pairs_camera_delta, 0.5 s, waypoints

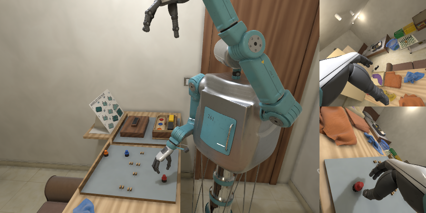R 17 354 1094, 0 92 39, -92 15 -36, 43, tips 15 17 124, 24 76 126, 6 76 126. L 8 -241 619, -16 94 29, 83 -3 56, 96, tips 15 12 123, 21 -106 124, 4 -106 125. Base. Camera 847, -1 -92 -39

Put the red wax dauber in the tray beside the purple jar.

R: position x=+7 y=+3 z=-10 rotation rx=-0.3 ry=-0.3 rz=-0.8 grip=+1 thumb thumb_x=+0 thumb_y=+0 thumb_z=+0 index index_x=+0 index_y=+0 index_z=+0 middle middle_x=+0 middle_y=+0 middle_z=+0 | L: position x=+0 y=+0 z=+0 | base forward=+0 left=+0 turn_left=+0.0
